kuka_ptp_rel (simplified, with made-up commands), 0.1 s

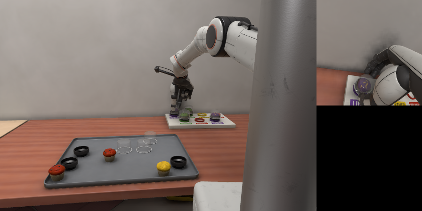R joints -13 65 41 -33 43 34, 941 184 874, 9 11 -99, 96 -28 5, 55, tips 22 28 177, 35 104 178, 9 104 178, -14 59 83, -31 58 75. Torso joints 491. Base. Camera -215 249 1143, 97 2 -22, 3 -100 0

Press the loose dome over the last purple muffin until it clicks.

PTP_REL {A1 -0.02, A2 0.02, A3 -0.23, A4 0.02, A5 0.24, A6 -0.16}
GRIP(53.9)
SET_ring({ring_x 0.1, ring_y 1.2, ring_z 4.2})
SET_little({little_x 0.8, little_y -2.1, little_z 3.1})
